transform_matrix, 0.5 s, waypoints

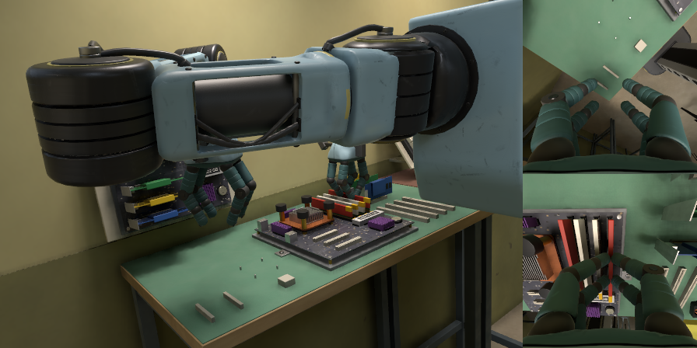R 477 -109 61, 0 6 -100, 1 -100 -6, 0, tips 19 -6 130, 19 9 130, -19 8 130, -19 -6 130. L 345 300 151, 0 0 -100, -79 -62 0, 33, tips 19 24 131, 19 -24 131, -19 -24 131, -19 24 131. Base. Camera -227 592 350, 82 -54 -22, -57 -82 -11
right matrix: 1.000 0.006 0.002 0.477 0.006 -0.998 0.059 -0.109 0.002 -0.059 -0.998 0.061; gripper: 0.000; thumb: 0.019 -0.006 0.130; index: 0.019 0.009 0.130; middle: -0.019 0.008 0.130; ring: -0.019 -0.006 0.130
left matrix: 0.617 -0.787 -0.001 0.345 -0.787 -0.617 0.002 0.300 -0.002 -0.001 -1.000 0.151; gripper: 0.033; thumb: 0.019 0.024 0.131; index: 0.019 -0.024 0.131; middle: -0.019 -0.024 0.131; ring: -0.019 0.024 0.131
base: 0.000 0.000 0.000

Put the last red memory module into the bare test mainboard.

right matrix: 1.000 0.006 -0.001 0.476 0.006 -0.998 0.059 -0.109 -0.001 -0.059 -0.998 0.042; thumb: 0.019 0.025 0.106; index: 0.019 -0.036 0.087; middle: -0.019 -0.036 0.087; ring: -0.019 0.037 0.087
left matrix: 0.617 -0.787 -0.002 0.346 -0.787 -0.617 0.003 0.300 -0.004 -0.001 -1.000 0.151; thumb: 0.019 0.025 0.131
